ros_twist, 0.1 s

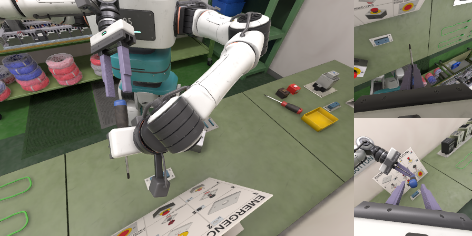R 411 52 354, 75 25 -61, -10 -87 -48, 55. L 531 94 260, -25 -53 -81, 53 -77 35, 5. Base. Camera 728 244 638, -65 -6 -76, -12 99 3

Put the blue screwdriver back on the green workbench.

right_twist: {linear: {x: 0.001, y: 0.003, z: -0.001}, angular: {x: 0.00, y: 0.00, z: 0.00}}
right_gripper: {position: 0.055}
left_twist: {linear: {x: 0.000, y: 0.000, z: 0.000}, angular: {x: 0.00, y: 0.00, z: 0.00}}
left_gripper: {position: 0.000}
cmd_vel: {linear: {x: -0.001, y: 0.000}, angular: {z: -0.17}}
